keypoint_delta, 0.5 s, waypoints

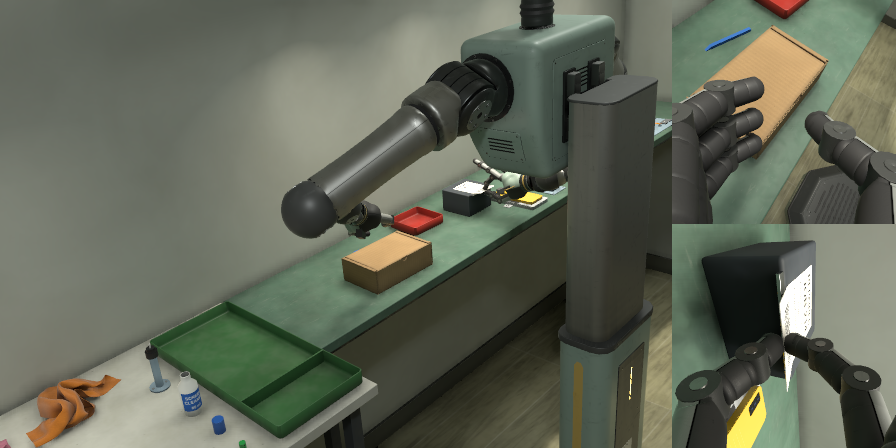R 388 863 2120, -64 35 69, -25 -94 25, 0, tips 0 -9 145, 23 102 129, 0 7 147, -23 103 129. L 15 729 1645, 28 55 78, 96 -8 -28, 29, tips 0 24 145, 23 -22 146, 0 -22 146, -23 -23 147. Base. Camera 1798, -5 40 92, 99 11 0

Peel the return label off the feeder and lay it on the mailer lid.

R499494500t500525484i500488509m500463473r500488509 L500500500504500499496500501t500500500i500500500m500500500r500500500 B500500500
